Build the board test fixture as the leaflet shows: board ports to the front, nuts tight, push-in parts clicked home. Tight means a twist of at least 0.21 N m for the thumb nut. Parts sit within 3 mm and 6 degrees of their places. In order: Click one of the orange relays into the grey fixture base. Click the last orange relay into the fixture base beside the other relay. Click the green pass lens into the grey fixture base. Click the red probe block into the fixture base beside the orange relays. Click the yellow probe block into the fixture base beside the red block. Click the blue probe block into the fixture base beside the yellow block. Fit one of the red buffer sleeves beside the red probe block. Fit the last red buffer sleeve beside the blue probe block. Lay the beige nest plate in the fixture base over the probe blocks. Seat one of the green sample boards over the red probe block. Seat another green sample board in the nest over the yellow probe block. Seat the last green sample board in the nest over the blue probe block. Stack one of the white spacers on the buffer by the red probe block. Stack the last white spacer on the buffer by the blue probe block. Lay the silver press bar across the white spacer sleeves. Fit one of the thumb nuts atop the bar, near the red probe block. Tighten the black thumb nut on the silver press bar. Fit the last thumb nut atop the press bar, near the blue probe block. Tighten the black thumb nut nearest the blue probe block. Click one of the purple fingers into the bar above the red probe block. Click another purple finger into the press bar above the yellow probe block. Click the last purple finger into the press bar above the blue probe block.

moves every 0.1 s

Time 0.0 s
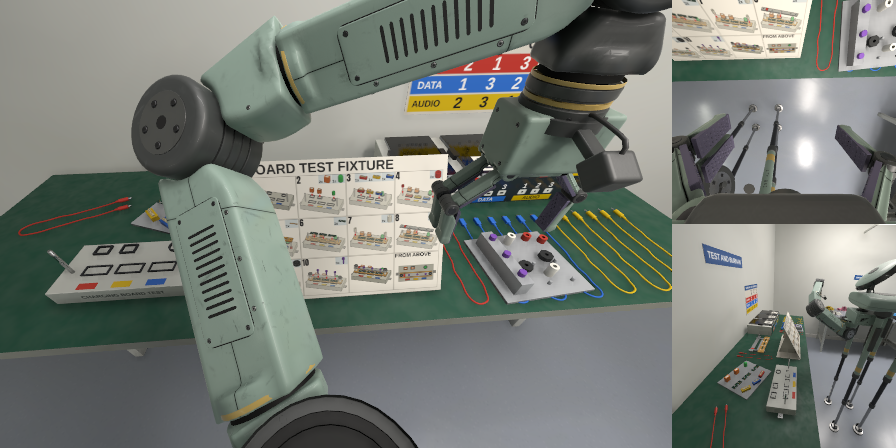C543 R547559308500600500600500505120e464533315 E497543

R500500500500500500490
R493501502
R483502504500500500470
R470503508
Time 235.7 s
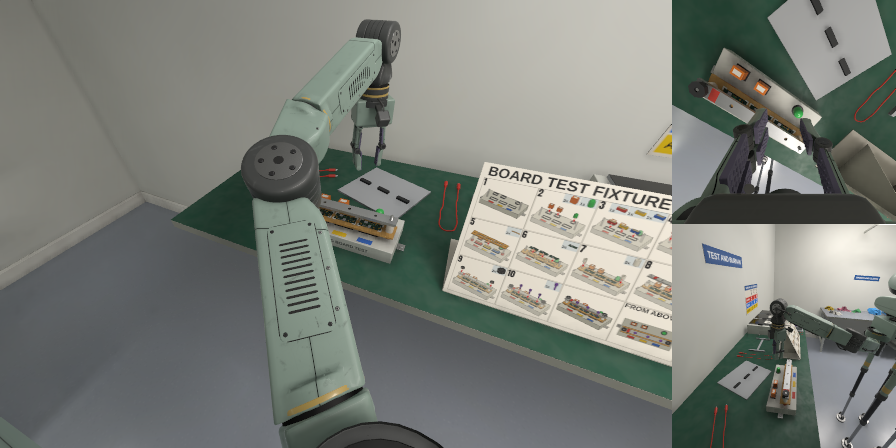C541 R519581403500600501598500519041e478550325 E523541

B529465438
B531461431
B534458426
B535455421
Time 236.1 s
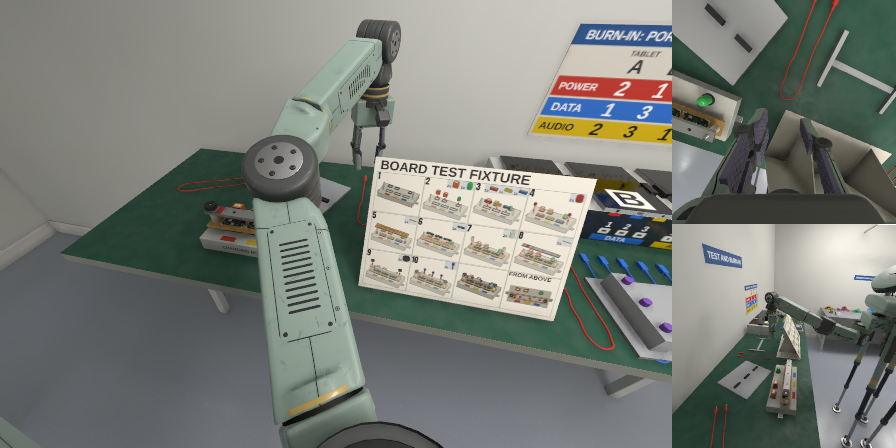C541 R519582403500600501598500520041e476550324 E523541

B536453420
B537452418
B537452418
B537453418
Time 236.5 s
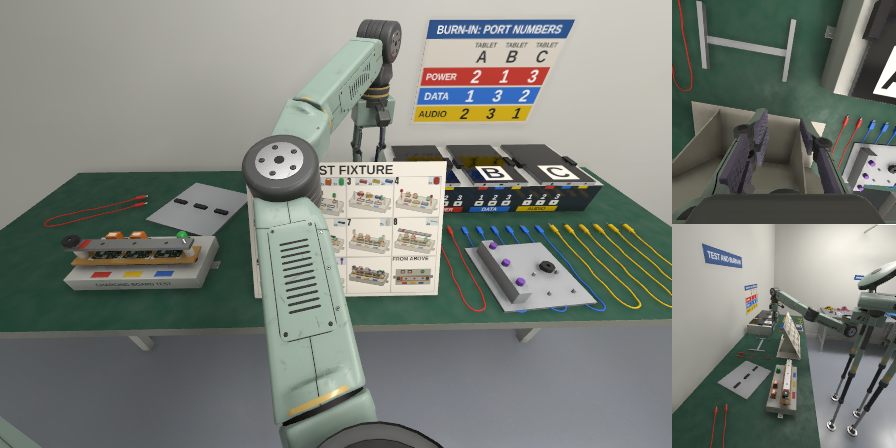C542 R519582403499600500598500519041e475550324 E523541

B536453419
B536455421
B534457425
B532460430
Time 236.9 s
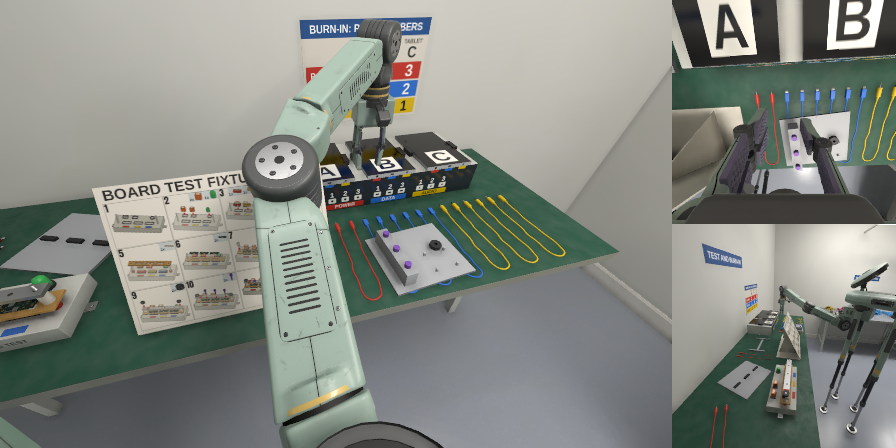C542 R519582403499600500598501519041e476550324 E523541

B529463436
B527467442
B524471448
B521475455
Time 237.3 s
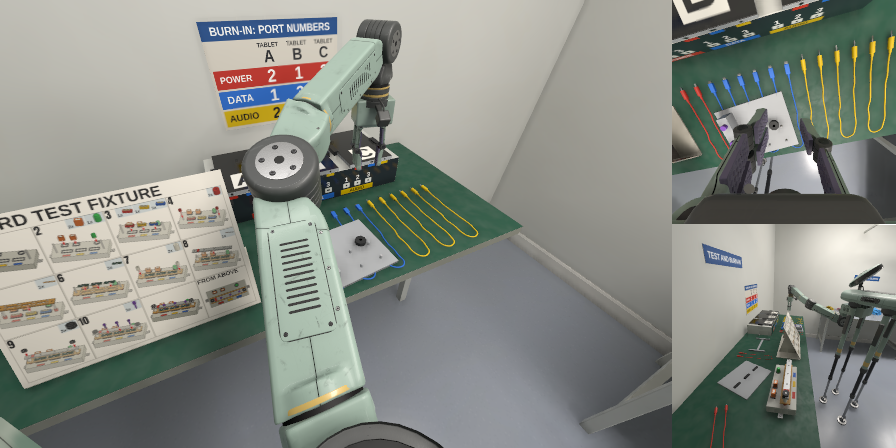C542 R519582403499600500598501520041e478550325 E523541

B517479463
B514484471
B510489481
B505495490
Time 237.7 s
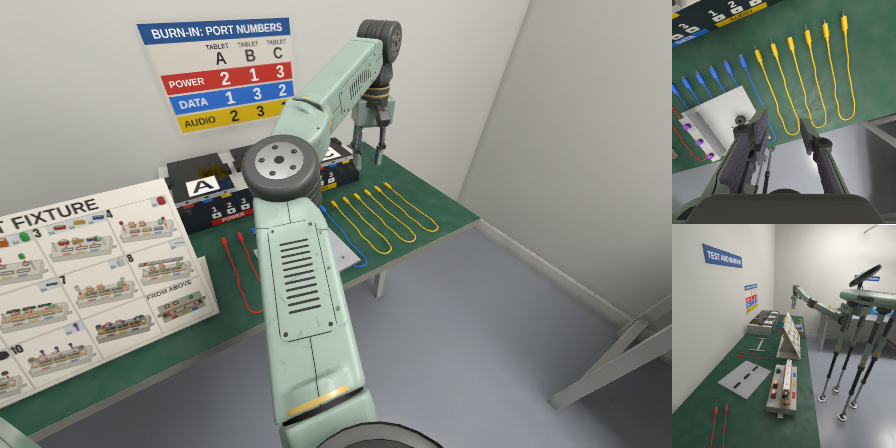C542 R519582403499600501598501520041e481550325 E523541

hold
hold
hold
hold
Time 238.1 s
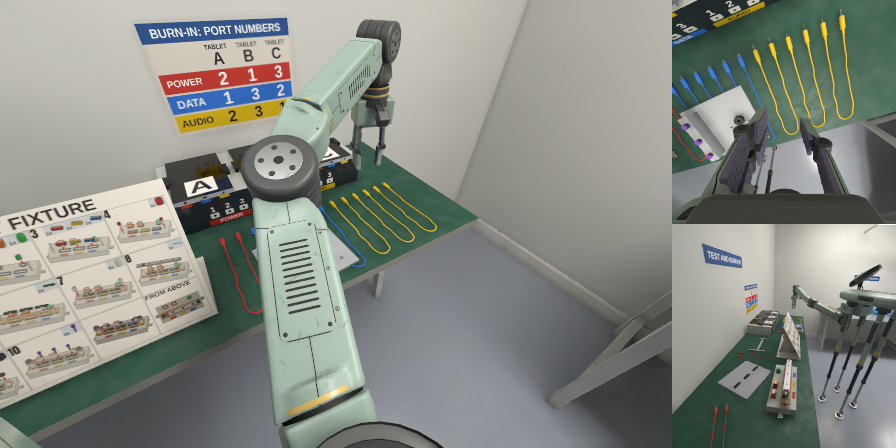C541 R519582403500600501598500520041e482550326 E523541

hold
hold
E502500
E519500
E548500
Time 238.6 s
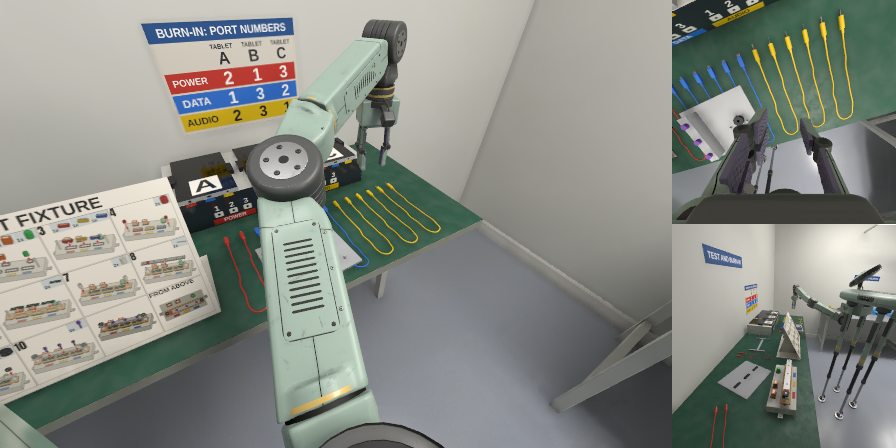C541 R525581402500600501599500516041e486550326 E525541

E579500
E597500
E593500
E567500
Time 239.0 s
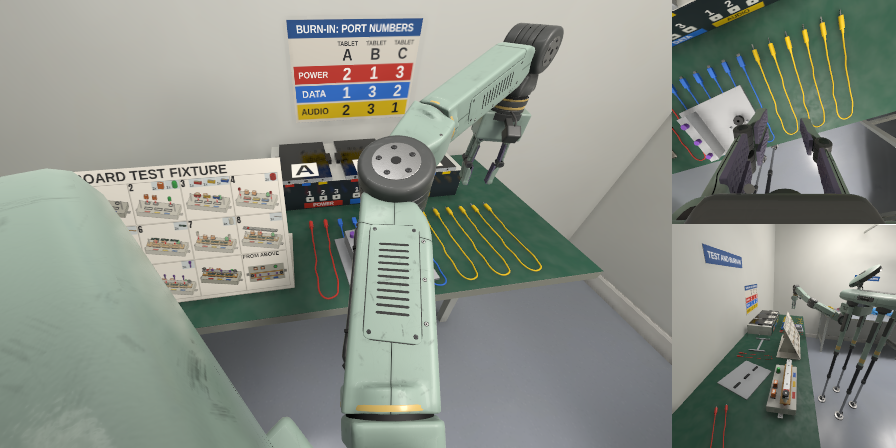C541 R588581380500600501598500478041e523550324 E547541

hold
hold
hold
hold
hold
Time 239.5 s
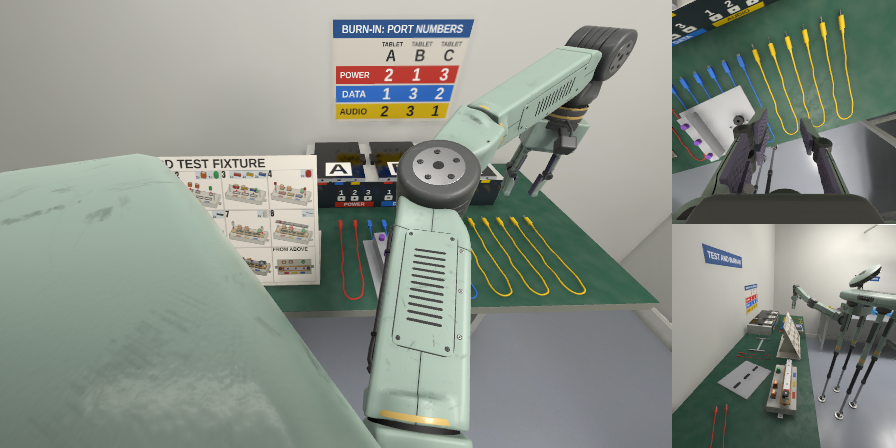C541 R600581372500600501595500470041e531550322 E552541

hold
R494506499500496500500
R487512497500491500500
R478521496500485500500
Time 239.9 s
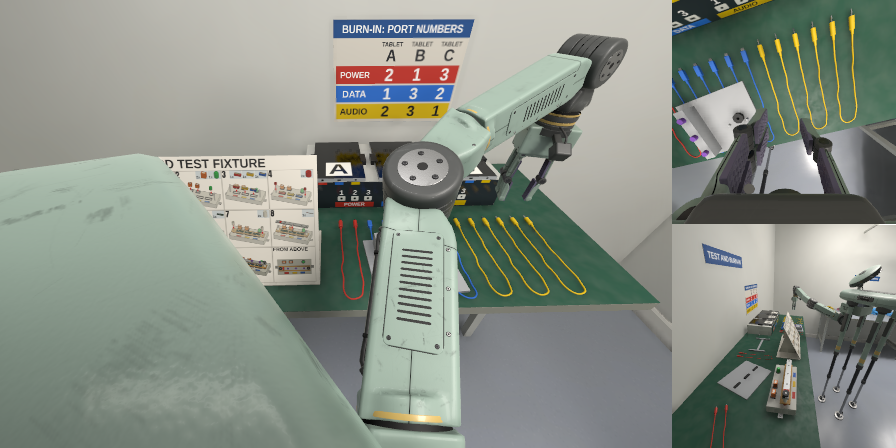C541 R597585371500600501598500479041e527551323 E552541

R472527494500480500500
R467532493500476500500
R466533493500475499500
R465534492499475499500
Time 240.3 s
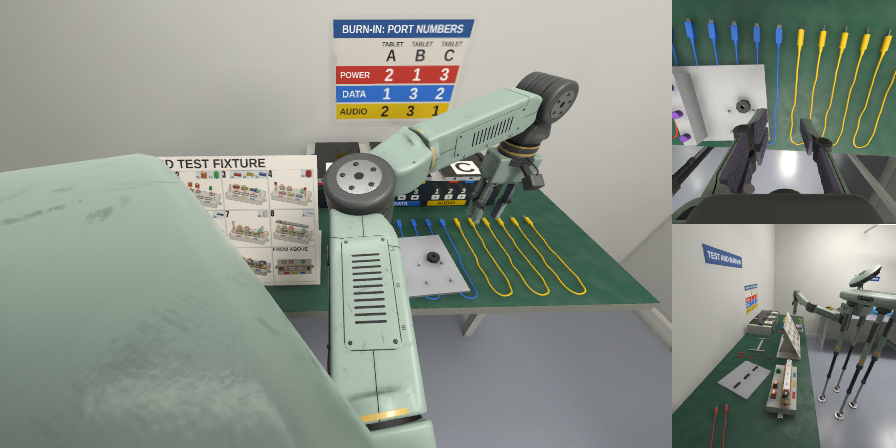C541 R583599368500600502599500513041e508556326 E552541

R464536492499474500500
R465534493499475500500
R466532493499476500500
R471528494499479500500
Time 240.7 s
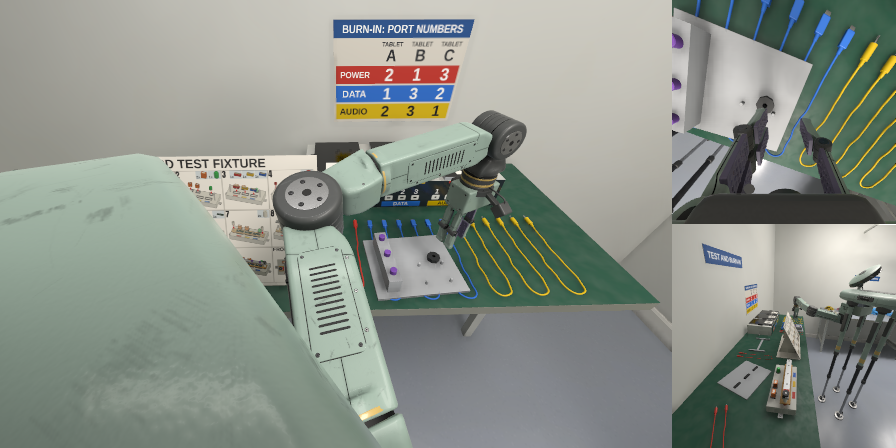C541 R568613365500600501588500548041e490562324 E552541

R476523495500483500500
R483517496500488500500
R488511497500492500500
R495505499500496500500
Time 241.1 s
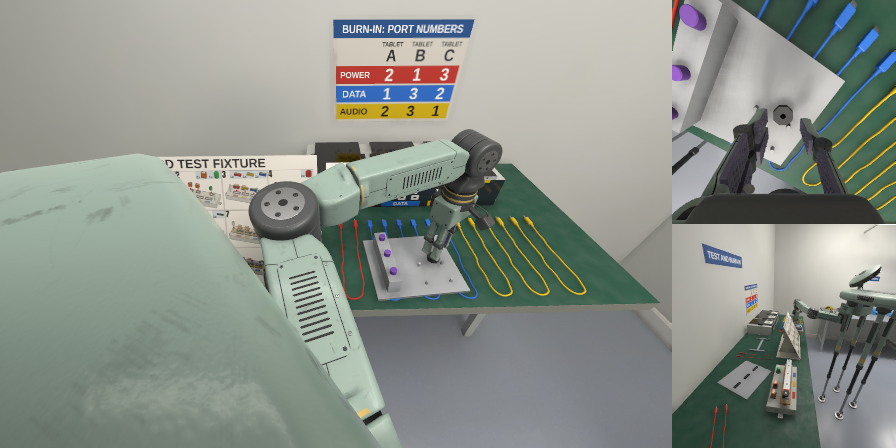C541 R562619364500600502579499561041e482565322 E552541

hold
hold
R500500500
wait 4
R499500500
hold
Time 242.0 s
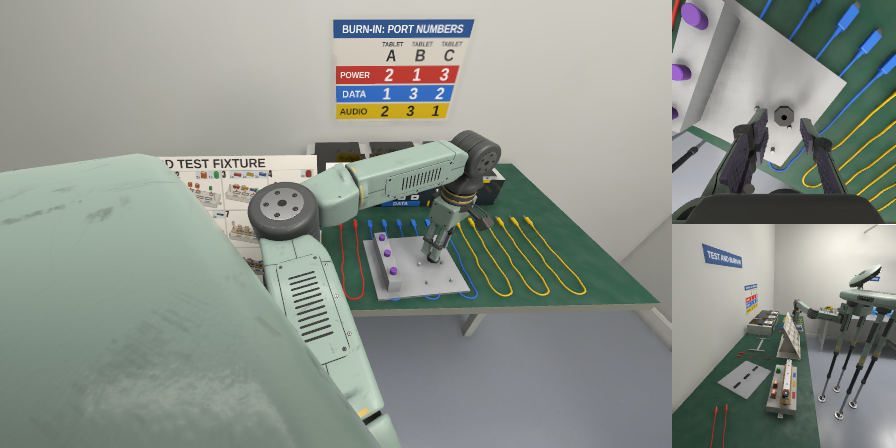C541 R562620364500600501579499562041e481566322 E552541

hold
hold
R500509501
R500517502
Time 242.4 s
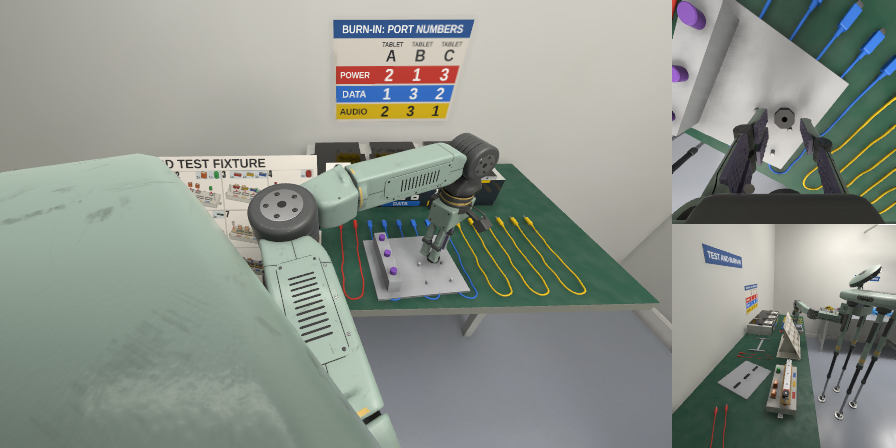C541 R561622364500600501579499562041e481566322 E552541

R500520501
R500516501
R499509500
hold
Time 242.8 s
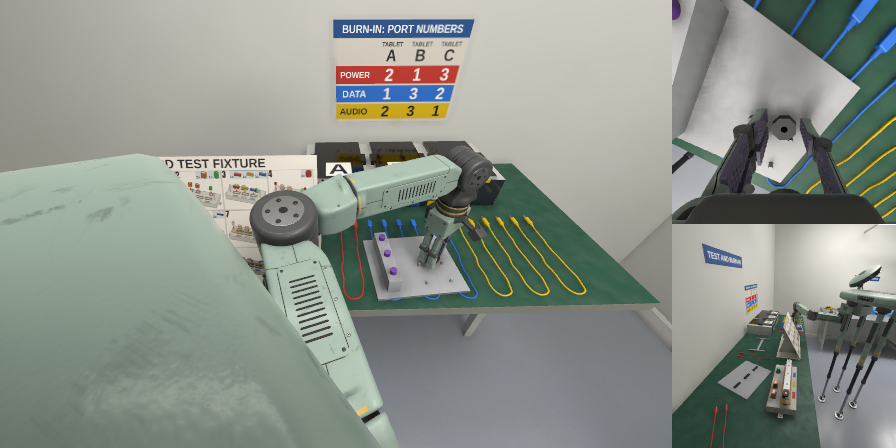C541 R561628364500600501579499562041e481569323 E552541

R500500500
R500500500500500500460
hold
hold
hold
